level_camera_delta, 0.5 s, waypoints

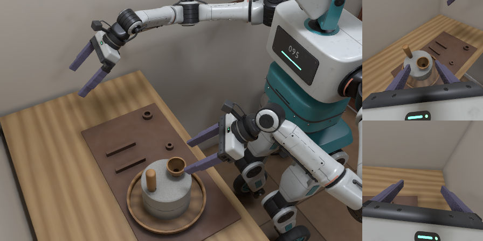R -325 790 895, -68 67 -29, -39 0 92, 128. L 42 813 605, -71 70 7, 9 0 100, 84. Base. Camera 1869, 1 74 67, 100 -2 0

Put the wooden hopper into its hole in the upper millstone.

R500500500500500500501 L530463497500500499500
